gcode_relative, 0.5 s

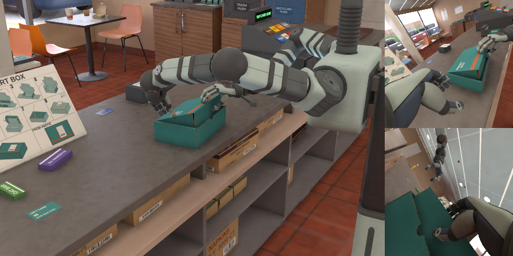R 537 -11 1065, 53 52 -67, 35 59 73, 41, tips 16 10 105, 17 65 106, 3 63 106, -10 58 102. L 544 243 1120, -26 -43 -87, -84 53 -1, 44, tips 13 -11 104, 17 -68 105, 3 -68 105, -10 -68 102. Base. Camera -223 1405 1654, 47 -79 -39, -87 -50 -2

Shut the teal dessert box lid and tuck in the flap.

T1 G91 G1 X-4.4 Y-3.8 Z1.7 A-10.5 B10.4 C-1.8 S43.4
T1 M100 (thumb) 0.3 -3.3 0.3
T1 M100 (index) 0.4 5.6 0.2
T1 M100 (middle) 0.0 4.7 0.0
T1 M100 (ring) 0.0 11.3 0.0
T2 G91 G1 X0.0 Y0.0 Z0.0 A0.0 B0.0 C0.0 S44.6
